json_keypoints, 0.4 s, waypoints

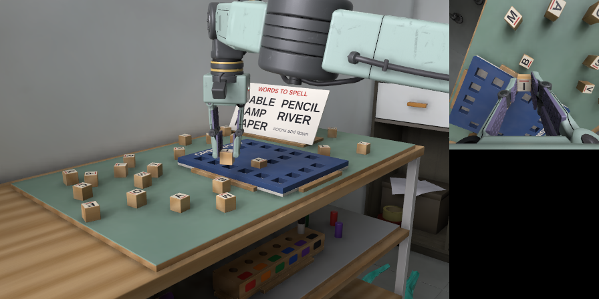R 794 239 96, 1 0 -100, 55 83 1, 25. Base. Camera -27 574 335, 89 -36 -27, -37 -93 -1
{"arm": {"points": [793.2, 238.2, 215.9, 781.5, 220.0, 95.8, 806.4, 257.3, 96.1]}, "base": [0.0, 0.0, 0.000]}

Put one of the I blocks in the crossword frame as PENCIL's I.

{"arm": {"points": [782.0, 183.1, 215.3, 785.7, 165.8, 95.2, 778.5, 201.1, 95.3]}}
